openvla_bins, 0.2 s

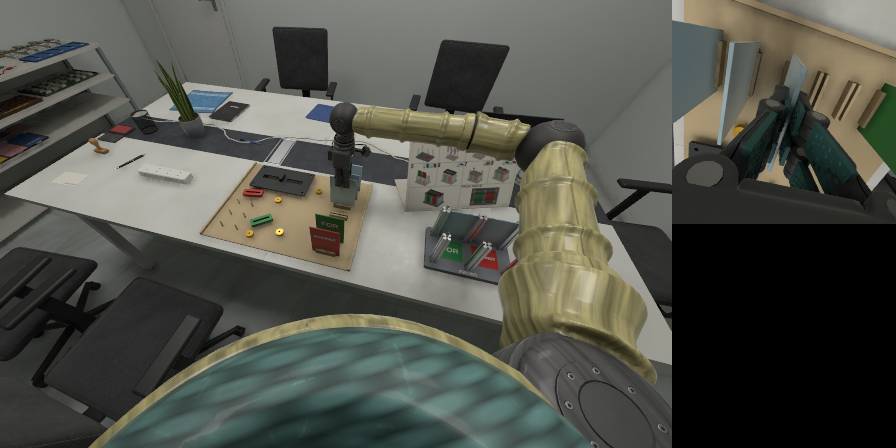R 25 -150 860, 0 63 78, -27 75 -61, 3. Base. Head -15 51. Camera 713, 0 -63 -78

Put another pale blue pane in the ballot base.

128 115 112 128 128 128 0 128 128 128 128 128
